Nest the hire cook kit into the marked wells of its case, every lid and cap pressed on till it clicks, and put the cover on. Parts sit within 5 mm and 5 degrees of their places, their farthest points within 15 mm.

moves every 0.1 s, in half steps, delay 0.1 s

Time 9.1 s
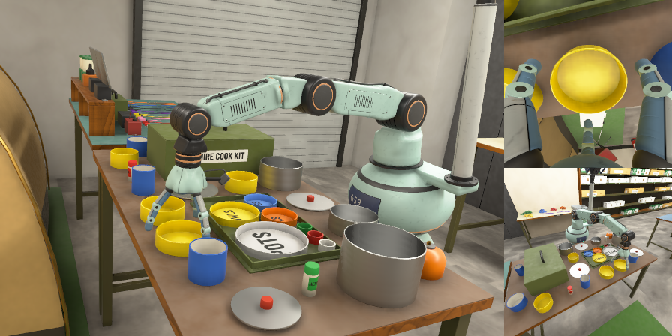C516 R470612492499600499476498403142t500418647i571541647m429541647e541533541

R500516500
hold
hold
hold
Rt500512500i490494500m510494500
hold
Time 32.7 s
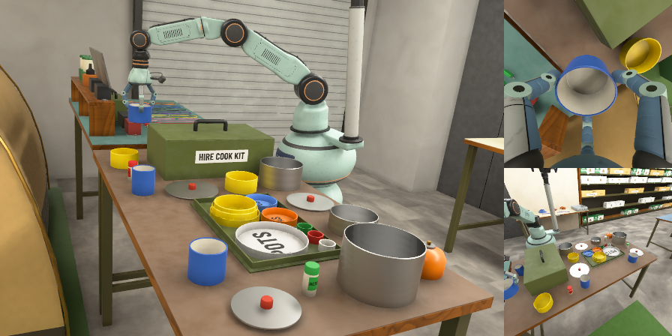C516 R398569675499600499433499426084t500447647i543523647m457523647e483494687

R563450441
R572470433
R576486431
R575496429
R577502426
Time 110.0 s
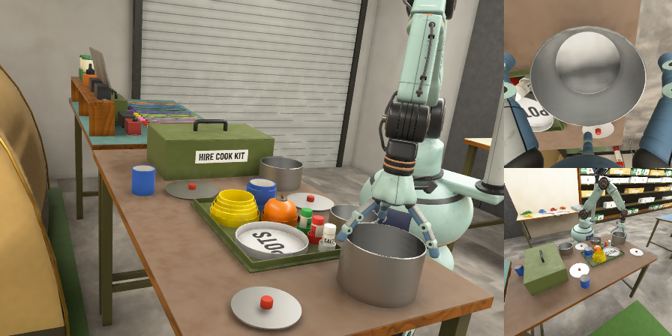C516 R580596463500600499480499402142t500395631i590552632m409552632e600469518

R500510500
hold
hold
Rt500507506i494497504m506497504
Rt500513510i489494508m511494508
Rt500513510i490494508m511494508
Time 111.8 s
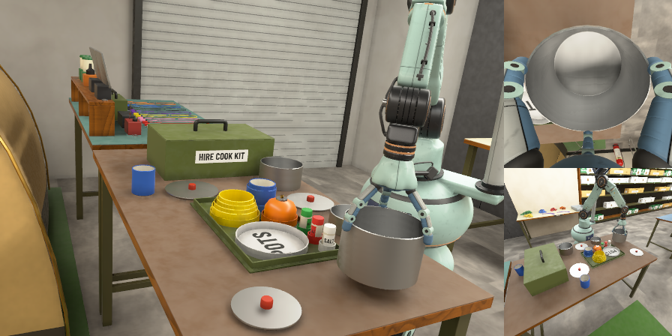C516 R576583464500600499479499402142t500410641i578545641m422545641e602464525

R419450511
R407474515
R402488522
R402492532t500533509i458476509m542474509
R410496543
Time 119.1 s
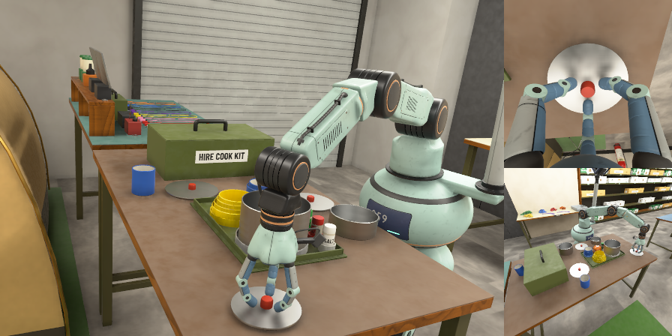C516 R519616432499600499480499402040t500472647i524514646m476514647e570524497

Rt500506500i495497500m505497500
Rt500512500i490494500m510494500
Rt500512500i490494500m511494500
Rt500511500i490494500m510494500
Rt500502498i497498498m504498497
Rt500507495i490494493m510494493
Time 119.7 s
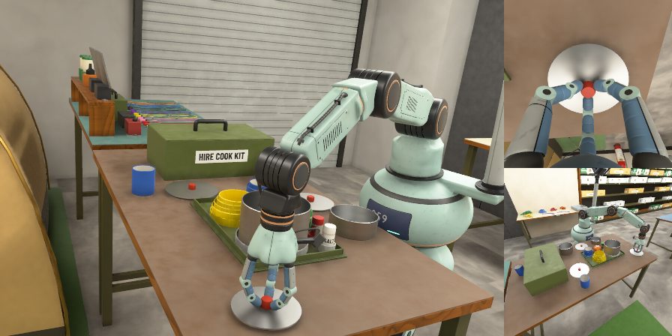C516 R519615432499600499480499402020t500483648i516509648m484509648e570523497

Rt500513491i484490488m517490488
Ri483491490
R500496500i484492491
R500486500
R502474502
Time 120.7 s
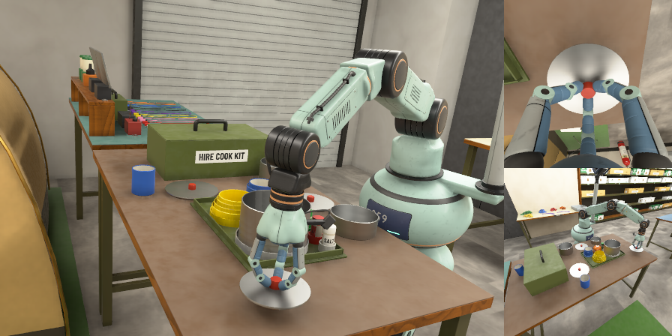C516 R526604436499600499471499404018t500483645i515508645m486509646e575504501

R585472547500528500500
R585474547502528498500
R583474547502528498500
R585476547502528500500
R585476547502528500500
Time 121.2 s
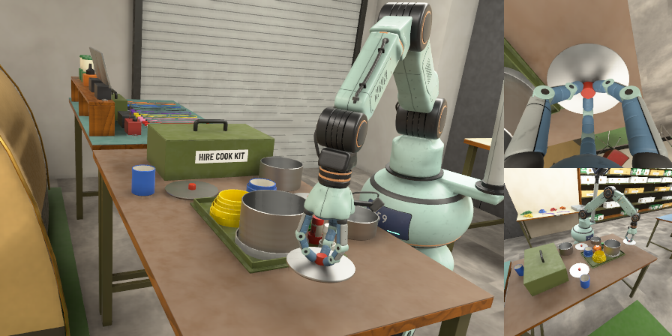C516 R549597448499600499447498415018t500483645i515508645m486509646e588481510

R582476545502528498500
R580476544502526498500
R569478539502524500500
R556482531502520500500
R540488522502514498500m515490491
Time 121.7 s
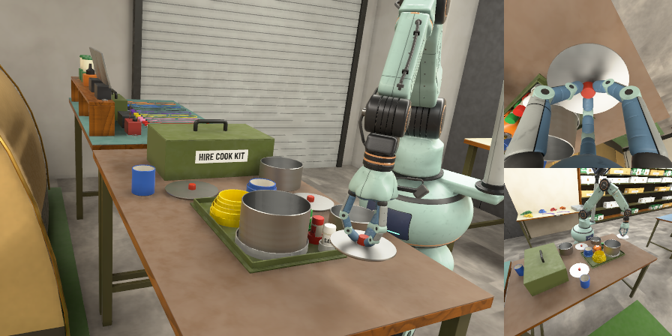C516 R570591460498600499428498431018t500483645i515508645m486509646e598469519

R526492512500508498500
R511496506
hold
hold
hold
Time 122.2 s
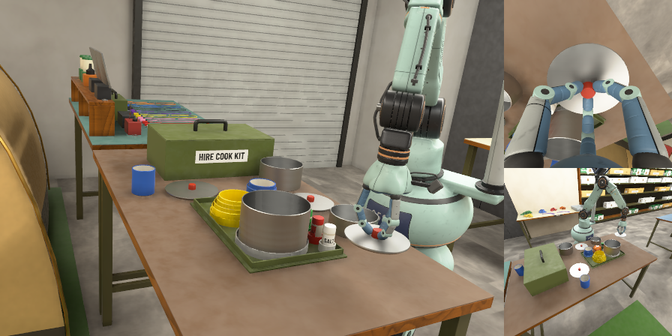C516 R575590463499600499424499435018t500483645i515508645m485508646e600467521

B498498500
B494494500
B488488500
B482482501
B476476501
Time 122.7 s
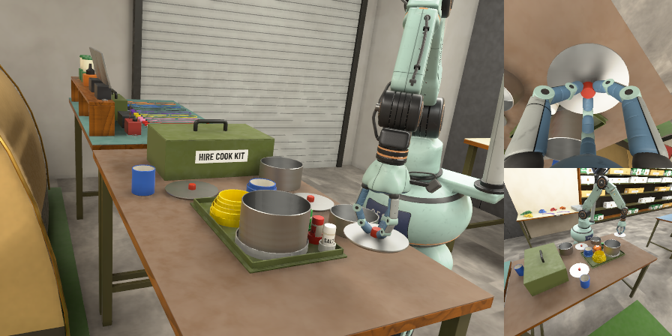C516 R576590467499600500424499435018t500483645i515508645m485508646e600467527

B471472501
B468468501
B466466501
B465465501
B465467501
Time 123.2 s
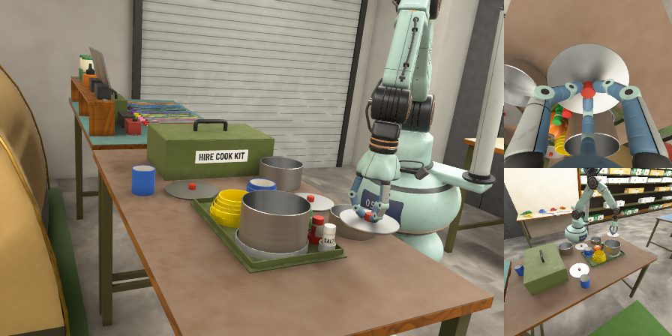C516 R577590491499600500425499434018t500483645i515508645m485508646e602467552

B466468501
Rm515489490 B470470501
B474473501
R498500498 B479479501
B484484500
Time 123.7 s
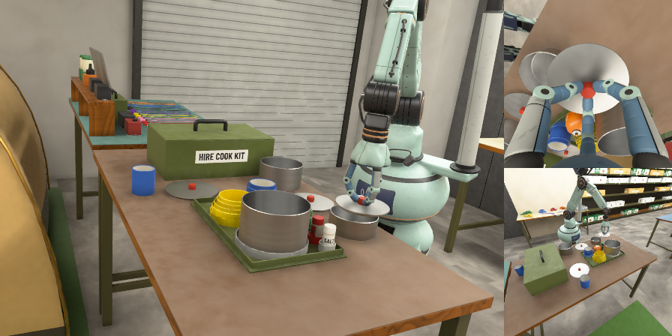C516 R579589515499600499425499434018t500483645i515508645m485508646e603467574

B490490500
hold
hold
hold
hold
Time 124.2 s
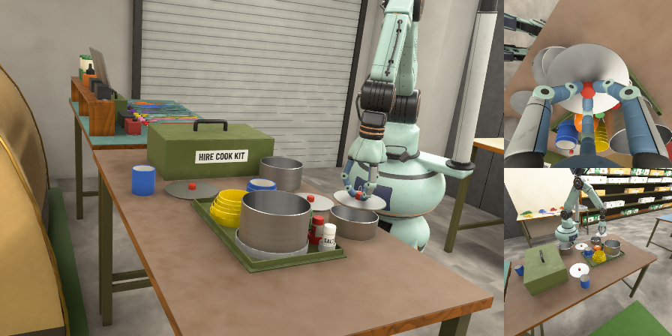C516 R579590519499600499425499434018t500483645i515508645m485508646e603467578

hold
hold
hold
hold
R502506512
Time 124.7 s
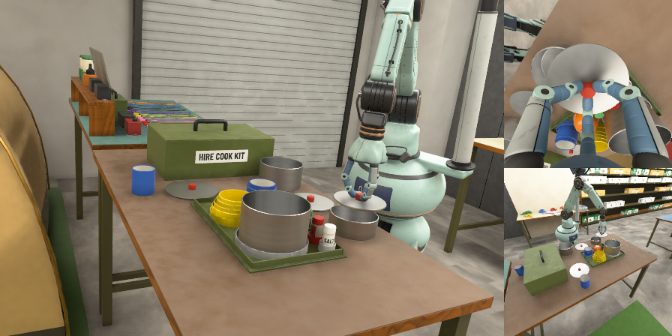C516 R579590519499600500425499434018t500483645i515508645m485508646e603467578

R505514528
R506522546
R507530558
R510536559498500498500
R509540555i484491491
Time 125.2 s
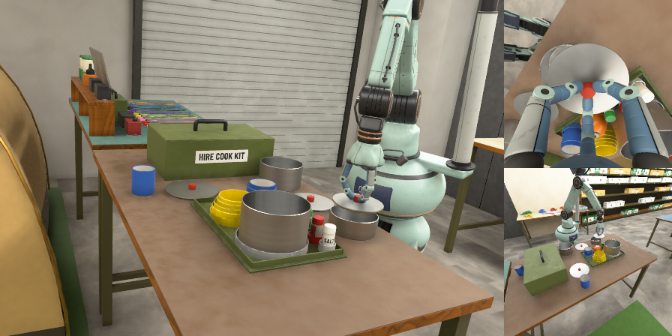C516 R581596530499600499425499434018t500483645i515508645m485508646e603466581

R504538536
R503532516
R501524506
R500514502
hold
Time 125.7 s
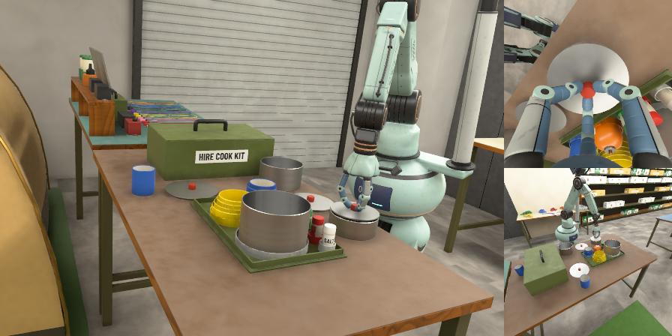C516 R582605537500600499425499434018t500483645i515508645m485508645e600468578

hold
Rt500516492i480489487m518487487
R500504500t500525486i470483477m529482477
R500510500t500527483i468481473m532480473
R500514500
R500516500
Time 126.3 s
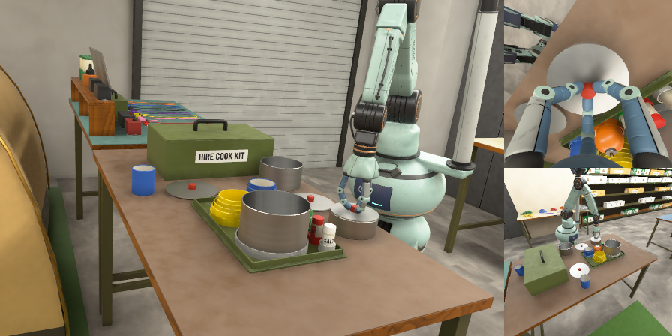C516 R582605537500600498425499434016t500484645i514508644m486508645e600468578

R500520500t500527483i468482474m533482473
R500524500
R500528500
R500500498
hold
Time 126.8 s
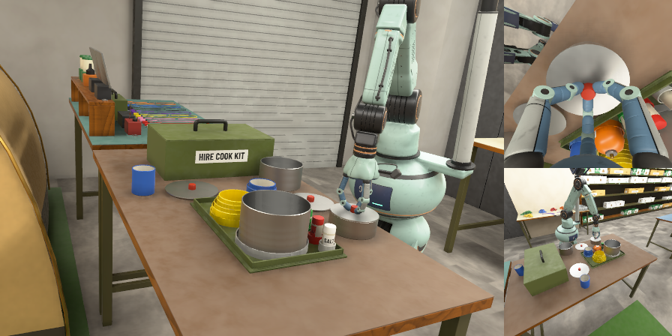C516 R582605537500600499425499434016t500484644i514508644m486508645e600468578

hold
hold
hold
hold
R500490500
R498474502
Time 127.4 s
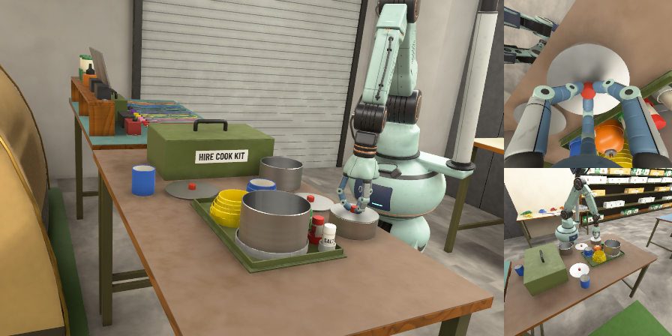C516 R582605537500600499425499434016t500484644i514508644m486508645e600468578

R493454507500502500500
R485442519500506500500
R468442542500510500500
R452450563500514500500
R443464572500518500500
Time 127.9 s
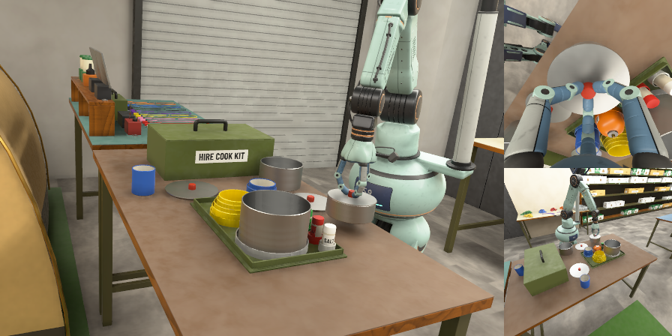C516 R577592543500600498421499438016t500484644i514508645m486508645e603460591

R440472577502520502500
R440476579502520502500
R438478581502518500500
R438480579502518500500
R436482579502520502500
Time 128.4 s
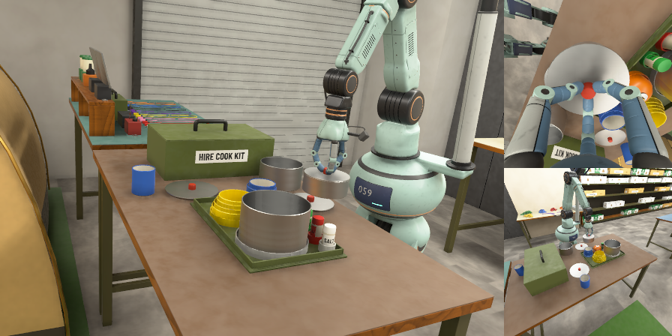C516 R560585565500600498412499453016t500484644i514508645m486508645e603456603

R440482579502520502500
R438482579502520502500
R436480581500520502500
R436480581500520500500
R438482579502518500500
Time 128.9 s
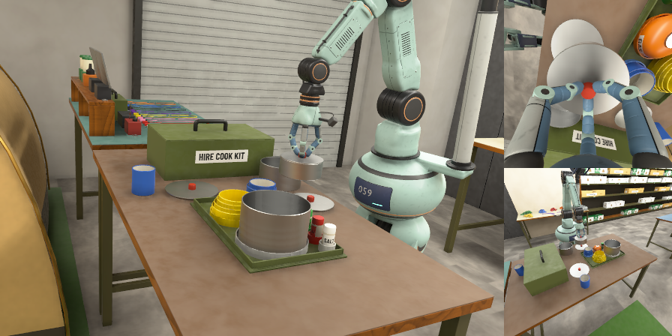C516 R543580587499600498404499471016t500484644i514508645m486508645e600456609

R440484577502518502500
R443486572502518502500i467482473m532480473
R450490563502516502500
R461500547502512502500
R475506531502508502500
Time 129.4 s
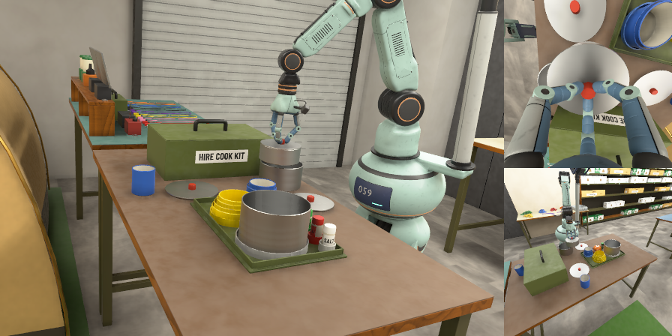C516 R528577607499600499401499487016t500484645i514508644m486508645e593458614

R486508516
R495508507
hold
hold
R502500498
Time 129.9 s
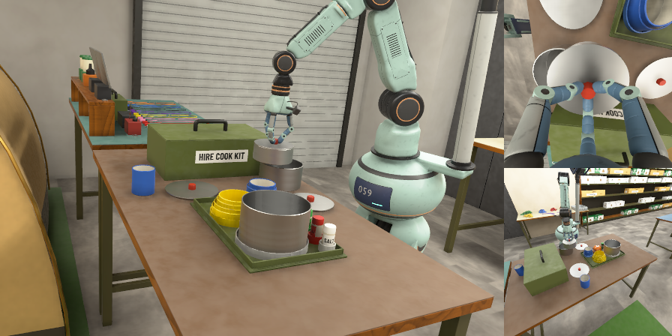C516 R525579610498600500401498489016t500484645i514508644m486508645e591459614

hold
hold
hold
R506498511
R514500524
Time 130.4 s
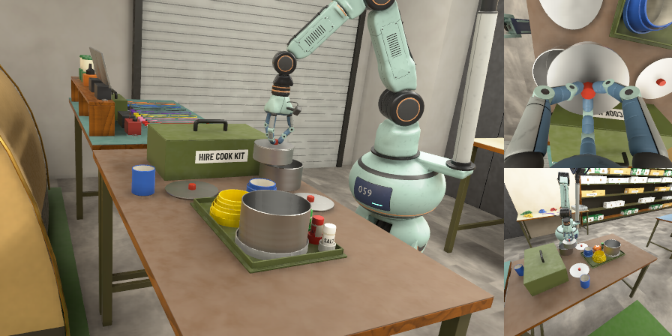C516 R526579611498600500401498489016t500484645i514508644m486508645e591459614

R525502539498500498500
R532504549
R533512553
R530522548
R519540529
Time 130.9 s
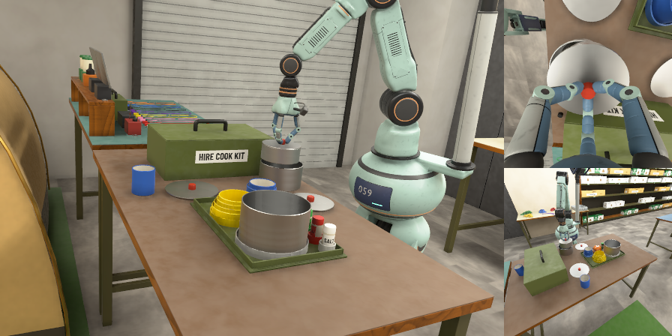C516 R534583623499600499401499489016t500484645i514508644m486508645e594457618

R508556513
R500566502
R500566500
R500558500
R500546500
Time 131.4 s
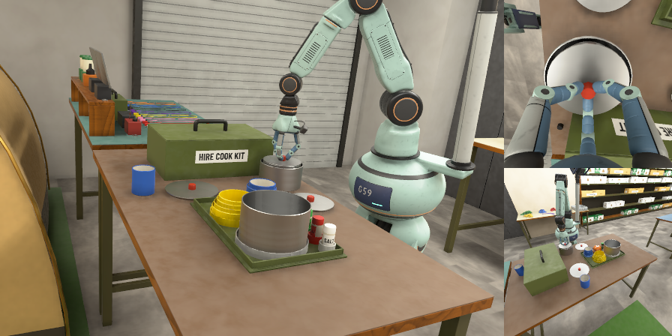C516 R535600625499600499401499489016t500484645i514508644m486508645e581464618

R500530500
R500518500
hold
hold
hold
Rt500514493i482490489m518489489
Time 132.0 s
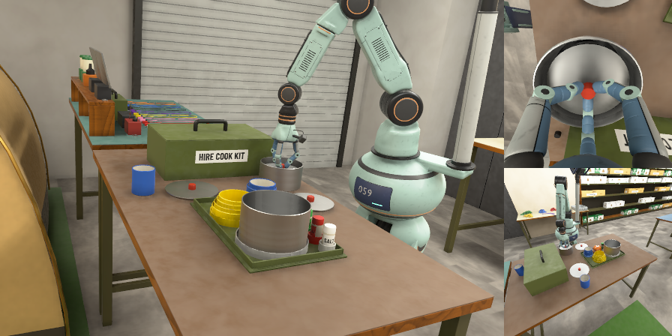C516 R535604625499600499401499489017t500484645i515508645m485508645e577466618

Rt500499500i499500500m501500500
Rt500498500i502501500m498501500
R502498500t500496500i503502500m497502500
R500488500
R500472502
R501446506t500498500i502501500m498501500
R503428516t500497501i503501501m497502501
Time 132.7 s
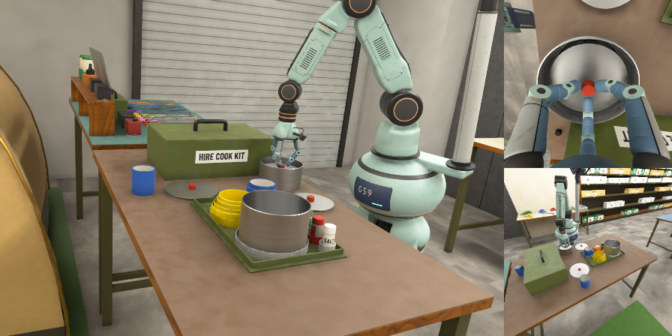C516 R535600625499600499401499489026t500479645i518510645m482510645e582463619

R508422537500496502500t500496501i503502501m497502501
R514430561499494504500t500497501m497501501
R520452582499494504500t500498501i502501501m498501501
R520478594499492504500
R512492599499492504500
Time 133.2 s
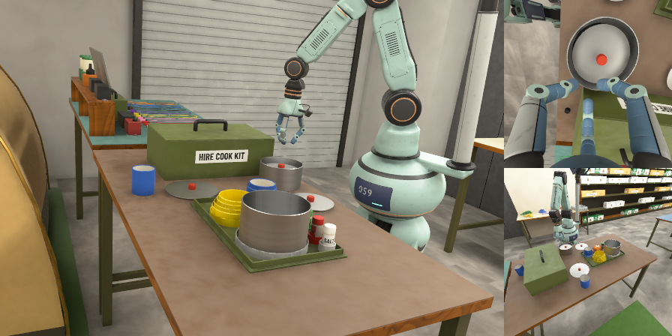C516 R538582641495600498401495485034t500475646i521512646m478512646e596456624

R503498603501492504500
R489500603501490506500
R472500600501490506500
R457502594501490506500
R446506590501492506500
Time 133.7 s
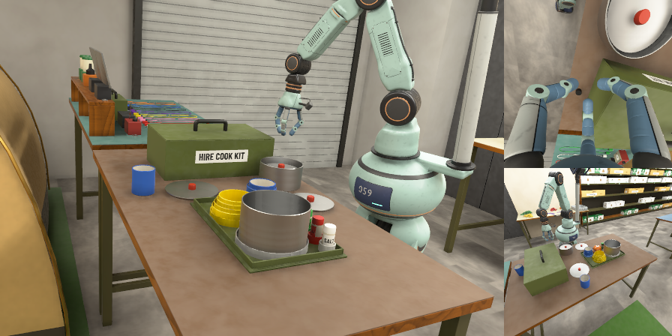C516 R535582669491599496403490476035t500475647i522512646m478513647e590459636

R445518582501492506500
R447534574501492506500
R460552553501496506500
R476560528503498504500
R490548512
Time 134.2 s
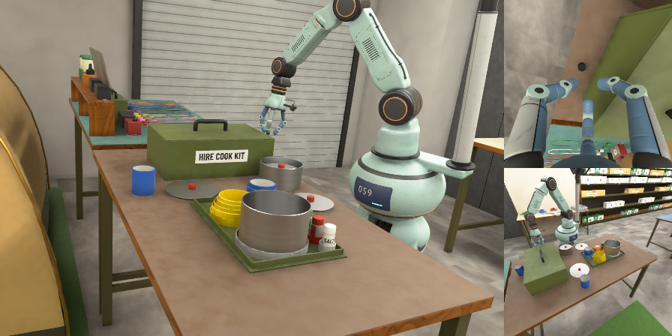C516 R523590688486599495406486470035t500475647i522512646m478513647e577470650

R498532502
R502516498
hold
R500500500
hold
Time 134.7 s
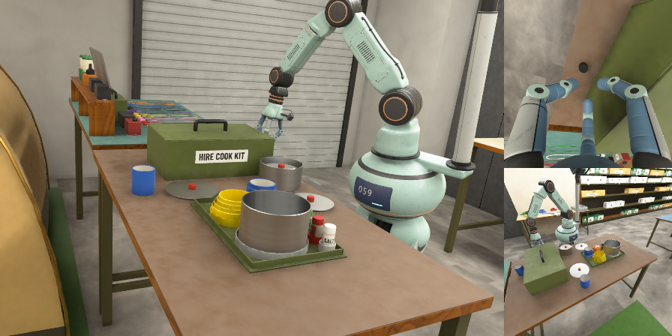C516 R522596689486599496406486469035t500475647i522512646m478513647e575472651

R500502500
R500514500
R500530500
R500552500
R500568500
R500570500
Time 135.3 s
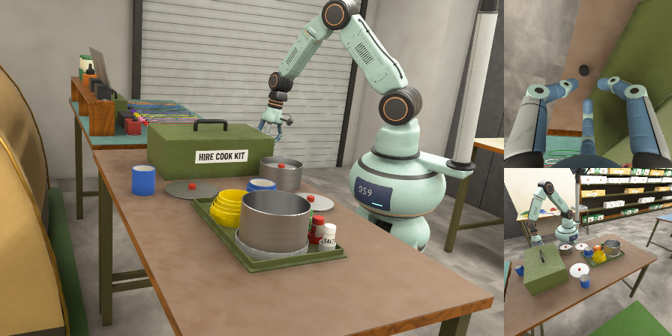C516 R522605689486599496406486470035t500475647i522512646m478513647e570477654

R500564500
R500546500
R500528500
R500512500
hold
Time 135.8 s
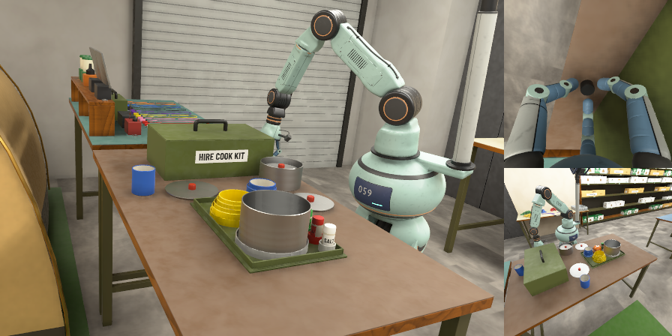C516 R522618689486599496406486469035t500475647i522512646m478513647e565484658

hold
Rt500512500i490494500m510494500
hold
Rt500504499i497498499m503498499
Rt500504497i494496496m507496496
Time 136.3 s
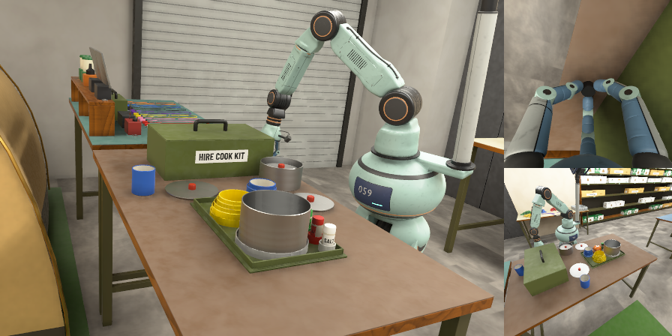C516 R522618689486599496406486469021t500483647i516509647m483509648e565484658

Rt500509495i487493493m513493493
Rt500513494i483491491m517491491
R500492500
R500478500i485492492
R500458500t500511495
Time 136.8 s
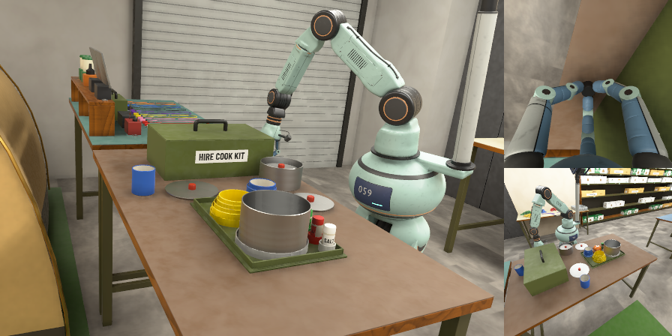C516 R522616689486599496406486470018t500484646i515509646m485509646e566482657

R500434498
R501414496
R501402492500498500500
R497396482500496500500
R496400474498496498500
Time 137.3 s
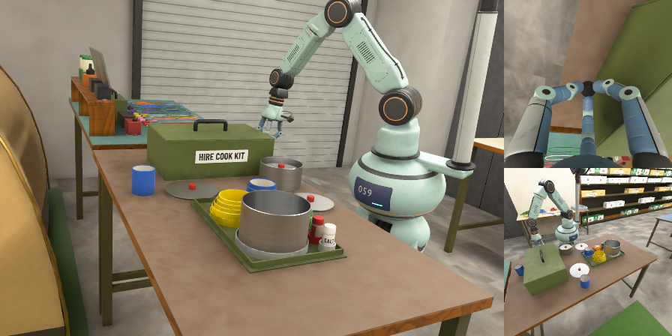C516 R522592686486599496406485468018t500484646i515509646m485509646e577469648

R494406463498494498500
R491414447500492498500
R491426431500490500500
R488442417500488500500
R487464407500486498500
